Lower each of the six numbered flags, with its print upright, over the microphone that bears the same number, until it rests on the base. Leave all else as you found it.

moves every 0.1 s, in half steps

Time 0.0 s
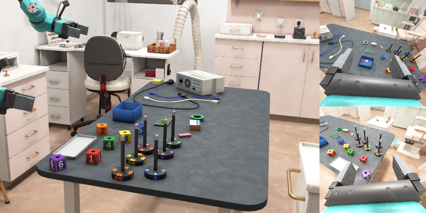C517 R408585525593528522528478407094 L418547674597522486485502401094

R500500500500500500476
R503508503499500501500
R507522504499498504500
R509536505498494511500
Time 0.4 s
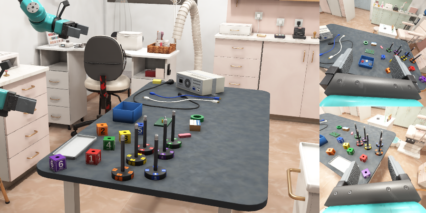C517 R409588526592531523530478407070 L418547674597522486485502401094

R510544507494490521500
R510546510492488529500
R510548510493488531500
R507548510493488531500
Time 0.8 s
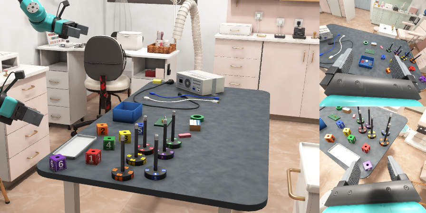C517 R411599528582550528542481411070 L418547674597522486485502401094

R507546510491486533500
R509544508491486533500
R507546507491488533500
R504546507491488533500
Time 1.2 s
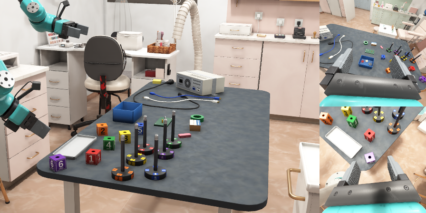C517 R413609530564570532555488417070 L418547674597522486485502401094

R504542507490488531500
R504540507491488530500
R504538507491488527500
R504540507492490526500
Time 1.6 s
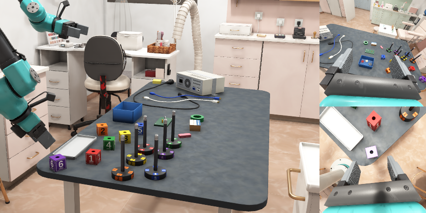C517 R414617531545584532564495424070 L418547674597522486485502401094

R504544507492490526500
R504544507494492519500
R507538507496496510500
R504526504
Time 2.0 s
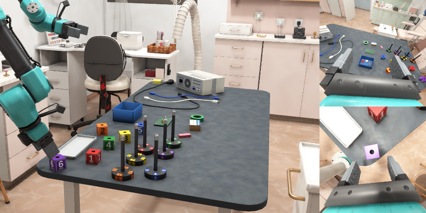C517 R416626532533589531568500427070 L418547674597522486485502401094

hold
hold
R500502500
R504516504
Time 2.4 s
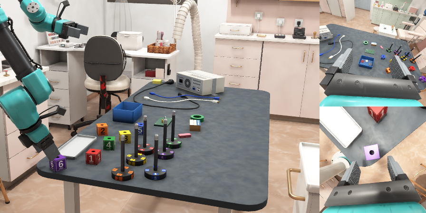C517 R416627533534589531568500427070 L418547674597522486485502401094

R509530508500498500500
R512542511
R510546510500498500486
R507542507
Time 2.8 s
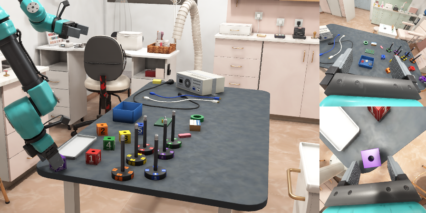C517 R418636535533589531569500428065 L418547674597522486485502401094

R506528505
R503514503
hold
hold
R500498500500500500460
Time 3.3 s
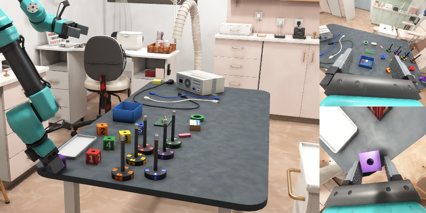C517 R419639535533589531569500428056 L418547674597522486485502401094

R500500500500500500460
R500500500500500500460
R500500500500500500460
R500500500500500500490
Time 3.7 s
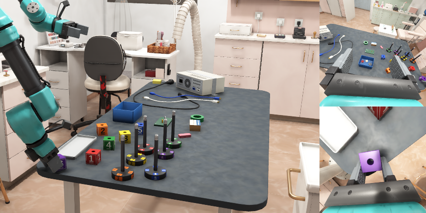C517 R419639535533589531569500428040 L418547674597522486485502401094

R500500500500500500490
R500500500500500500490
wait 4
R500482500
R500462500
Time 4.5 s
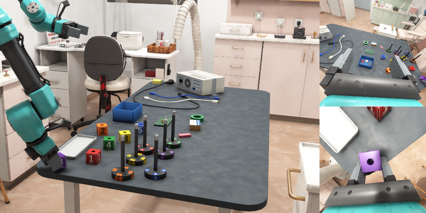C517 R419636535533589531569500428040 L418547674597522486485502401094

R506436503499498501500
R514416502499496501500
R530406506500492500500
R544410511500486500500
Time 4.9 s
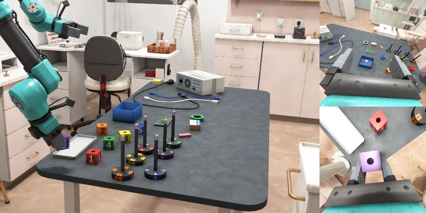C517 R424618536531589533573500431040 L418547674597522486485502401094

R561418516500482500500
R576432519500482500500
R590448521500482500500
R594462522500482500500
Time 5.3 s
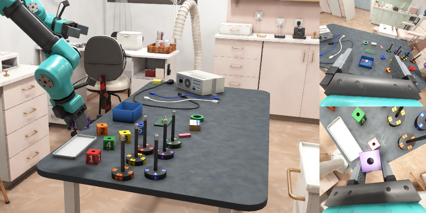C517 R441604541526589536581500442040 L418547674597522486485502401094

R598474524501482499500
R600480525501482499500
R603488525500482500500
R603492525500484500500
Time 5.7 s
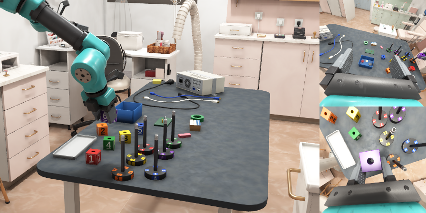C517 R463600546520589540589501454040 L418547674597522486485502401094

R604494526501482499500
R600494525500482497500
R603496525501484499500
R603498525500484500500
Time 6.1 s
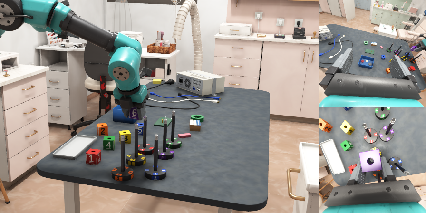C517 R485599552515589543594501466040 L418547674597522486485502401094

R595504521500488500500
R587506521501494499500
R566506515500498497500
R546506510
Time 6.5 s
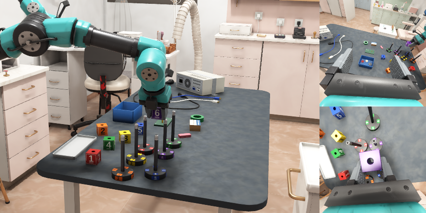C517 R502600556513589543596500471040 L418547674597522486485502401094

R523504505
hold
hold
hold
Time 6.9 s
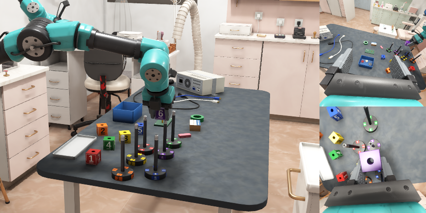C517 R504601556514589543596500470040 L418547674597522486485502401094

R508502524507500498500
R516506548513500495500
R516510548513498495500
R511510535508500497500
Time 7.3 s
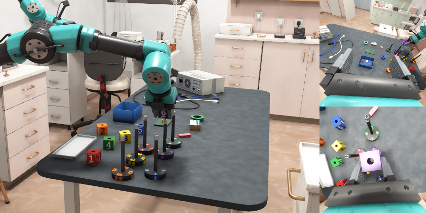C517 R507602565515585550596500471040 L418547674597522486485502401094

R505512518504500498500
R502512507
R501514499
R500512500
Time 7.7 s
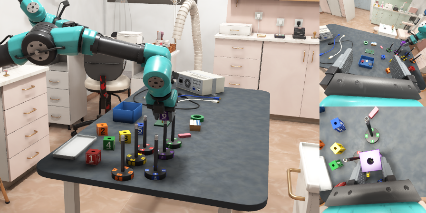C517 R507605566516585551596500471040 L418547674597522486485502401094

R499508499
hold
hold
R500512500
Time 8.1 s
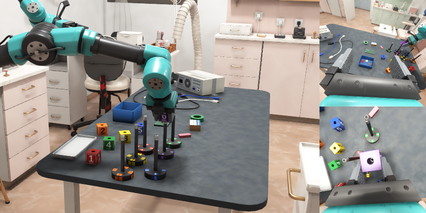C517 R507606566516585551596499471040 L418547674597522486485502401094

R500524500
R501542499
R500554500
R500568500
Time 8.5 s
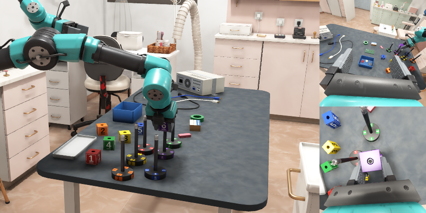C517 R507616566516585551596500471040 L418547674597522486485502401094

R500570500
R500570500
R501558499
R500548500
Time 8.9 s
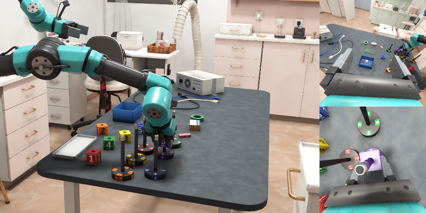C517 R507630566516585551596500471040 L418547674597522486485502401094

R500532500
R500524500
R500514500
R500506500
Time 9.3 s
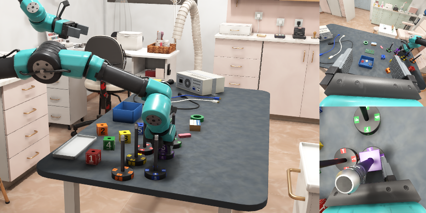C517 R507635566516585551596499471040 L418547674597522486485502401094

hold
hold
R500502500500500500522
hold
hold
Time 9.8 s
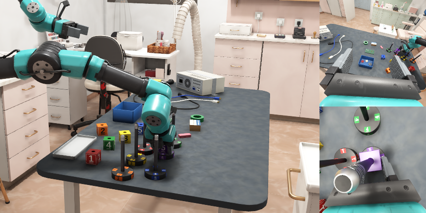C517 R507635566516585551596500471049 L418547674597522486485502401094

hold
hold
hold
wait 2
R498488493
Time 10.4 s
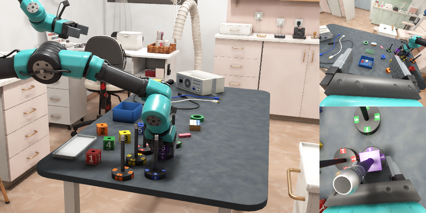C517 R507635566516585551596499471062 L418547674597522486485502401094

R495472487
R494452478
R492436468
R486428457
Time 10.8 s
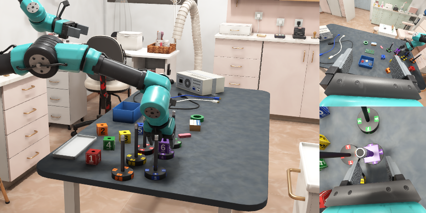C517 R506625562516585551596499471062 L418547674597522486485502401094

R483426448
R481430441
R481434436
R479438431
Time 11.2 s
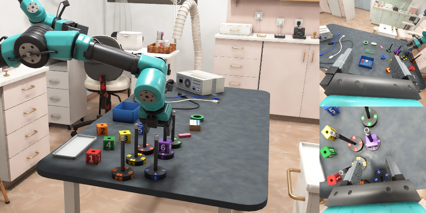C517 R502610549516585551596499471062 L418547674597522486485502401094

R479440431
R479446434
R481454438
R487466455
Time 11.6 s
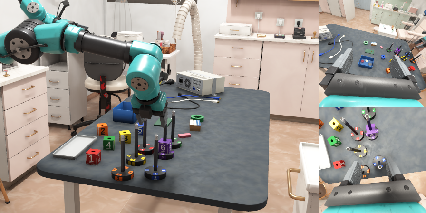C517 R497598534516585551596499471062 L418547674597522486485502401094

R492478471
R495492487
hold
R500500500
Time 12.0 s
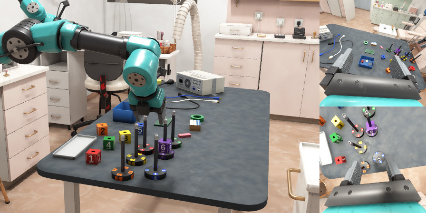C517 R496595530516585551596499471062 L418547674597522486485502401094

hold
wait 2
R500502503499498499500
R499502504497494497500
R499500507496490496500
